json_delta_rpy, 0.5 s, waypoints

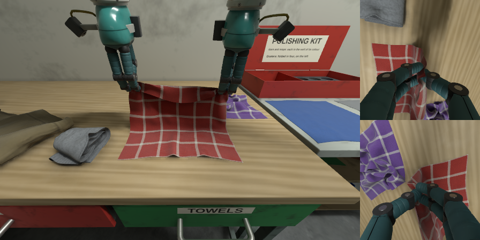R 505 -114 948, 16 -4 -99, -96 24 -16, 0, tips 0 -6 145, 12 1 146, -12 4 147. L 509 117 955, 18 2 -98, 98 5 18, 0, tips 0 7 145, 12 -3 147, -12 -4 146. Base. Head 0 33. Camera 197 0 1054, 84 0 -54, 0 -100 0

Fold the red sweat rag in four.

{"right": {"position": {"x": 18.6, "y": -0.1, "z": -16.4}, "rotation": {"roll": 0.4, "pitch": 1.3, "yaw": 2.0}, "thumb": {"thumb_x": 0.0, "thumb_y": 21.4, "thumb_z": -12.2}, "index": {"index_x": 0.0, "index_y": -15.9, "index_z": -8.3}, "middle": {"middle_x": 0.0, "middle_y": -18.8, "middle_z": -9.7}}, "left": {"position": {"x": 18.6, "y": 0.8, "z": -16.5}, "rotation": {"roll": 0.0, "pitch": 1.7, "yaw": -0.8}, "thumb": {"thumb_x": 0.0, "thumb_y": -20.4, "thumb_z": -11.6}, "index": {"index_x": 0.0, "index_y": 16.8, "index_z": -8.8}, "middle": {"middle_x": 0.0, "middle_y": 15.4, "middle_z": -7.7}}, "base": {"forward": 0.2, "left": 0.0, "turn_left": 0.0}}
